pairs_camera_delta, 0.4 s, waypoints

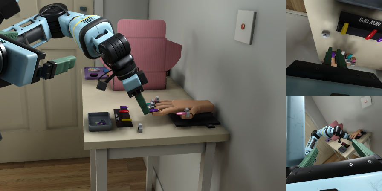R -182 -81 538, 26 -23 94, 91 39 -16, 110. L 6 41 946, 42 84 35, -14 -33 94, 15. Camera 399, 4 -95 -32

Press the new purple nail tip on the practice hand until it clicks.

R: position x=+0 y=+0 z=+0 | L: position x=+28 y=-24 z=-3 rotation rx=-0.6 ry=-2.7 rz=+1.0 grip=-15
